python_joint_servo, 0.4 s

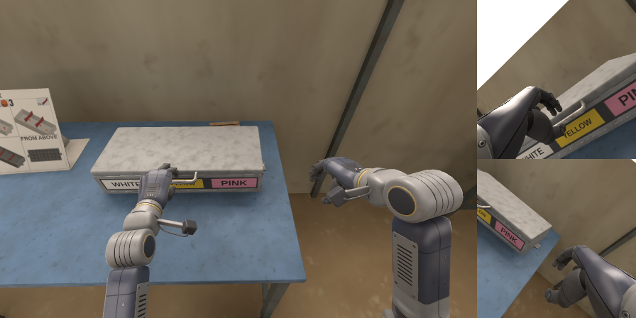R joints 53 29 -44 130 34 -96 7, 440 -210 183, 19 11 -98, 96 17 21, 46, tips 15 16 124, 24 77 125, 6 78 125, -10 40 66, -22 39 60. L joints 34 -13 -31 122 2 -32 -9, 502 191 130, 67 1 -74, -74 -1 -67, 23, tips 15 -28 124, 24 -66 125, 6 -66 125, -10 -40 66, -22 -38 59. Torso joints 553. Base. Head 0 45. Camera 113 -1 616, 71 0 -71, 0 -100 0
right.servo_j([0.932, 0.501, -0.762, 2.262, 0.587, -1.683, 0.123])
right.gripper.move(0.046)
right.move_thumb(0.015, 0.016, 0.124)
right.move_index(0.024, 0.077, 0.125)
right.move_middle(0.006, 0.078, 0.125)
right.move_ring(-0.010, 0.040, 0.066)
right.move_little(-0.022, 0.039, 0.060)
left.servo_j([0.588, -0.220, -0.543, 2.124, 0.038, -0.559, -0.156])
left.gripper.move(0.023)
left.move_thumb(0.015, -0.028, 0.124)
left.move_index(0.024, -0.066, 0.125)
left.move_middle(0.006, -0.066, 0.125)
left.move_ring(-0.010, -0.040, 0.066)
left.move_little(-0.022, -0.038, 0.059)
torso.move(0.553)
base.move(0.000, 0.000, 0.000)
head.move(-0.002, 0.786)

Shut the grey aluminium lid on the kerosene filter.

right.gripper.move(0.096)
right.move_thumb(0.015, -0.011, 0.124)
right.move_index(0.024, 0.106, 0.125)
right.move_middle(0.007, 0.107, 0.126)
left.servo_j([0.579, -0.196, -0.494, 2.161, 0.125, -0.639, -0.216])
left.gripper.move(0.085)
left.move_thumb(0.015, 0.005, 0.124)
left.move_index(0.024, -0.100, 0.125)
left.move_middle(0.006, -0.100, 0.125)
left.move_ring(-0.010, -0.040, 0.065)
left.move_little(-0.021, -0.038, 0.059)
